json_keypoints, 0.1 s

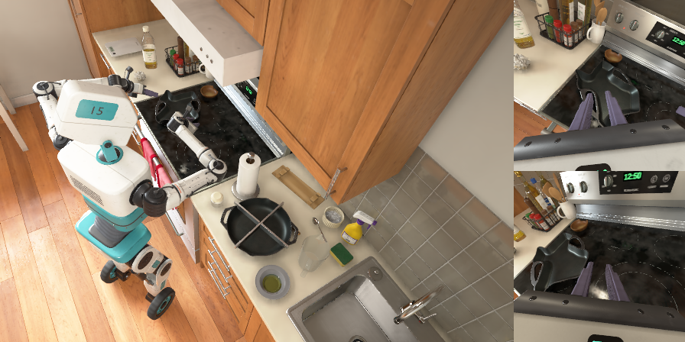R 611 32 130, 75 20 -63, -2 -95 -32, 30. L 614 322 161, 73 -15 -67, 11 -94 33, 30. Base. Camera -433 -864 1473, 57 26 -78, 54 -83 11
{"right": {"points": [521.3, 8.3, 206.3, 611.6, 55.4, 138.2, 610.5, 8.0, 122.3]}, "left": {"points": [526.2, 339.9, 240.7, 616.5, 297.9, 169.1, 611.0, 345.1, 152.2]}, "base": [0.0, 0.0, 0.000]}

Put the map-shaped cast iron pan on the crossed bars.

{"right": {"points": [538.2, 39.7, 188.1, 630.9, 84.3, 121.5, 626.4, 38.1, 103.0]}, "left": {"points": [557.1, 375.5, 208.9, 647.8, 330.0, 140.1, 642.5, 376.3, 120.9]}, "base": [-0.1, 0.0, 0.000]}
